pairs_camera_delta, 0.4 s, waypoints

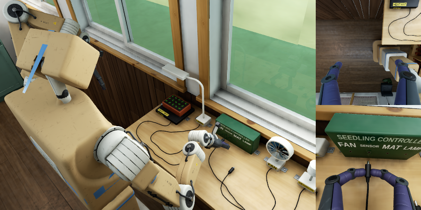R 305 176 1289, 59 17 79, 68 42 -60, 8, tips 0 -14 129, 0 11 130. L -311 -115 1342, 13 74 66, 70 41 -59, 126, tips 0 75 146, 0 -74 147. Base. Camera 1058, -13 -74 -66

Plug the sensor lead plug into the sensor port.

R: position x=+11 y=-7 z=+7 grip=-8 thumb thumb_x=+0 thumb_y=+6 thumb_z=-3 index index_x=+0 index_y=-11 index_z=-6 | L: position x=+0 y=+0 z=-1 rotation rx=+0.1 ry=+0.0 rz=+0.0 | base forward=+0 left=+1 turn_left=+0.0
